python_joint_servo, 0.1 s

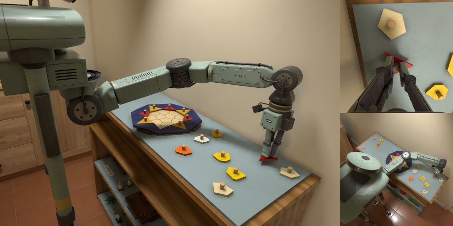R joints 7 105 90 65 -104 -96 17, 703 -408 54, 0 0 -100, -100 -1 0, 11. Torso joints 599. Base. Camera 71 -745 457, 52 75 -41, 84 -55 5
arm.servo_j([0.120, 1.838, 1.572, 1.140, -1.818, -1.679, 0.289])
arm.gripper.move(0.011)
torso.move(0.599)
base.move(0.000, 0.000, 0.000)

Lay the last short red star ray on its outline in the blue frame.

arm.servo_j([0.080, 1.875, 1.552, 1.186, -1.849, -1.700, 0.171])
arm.gripper.move(0.000)
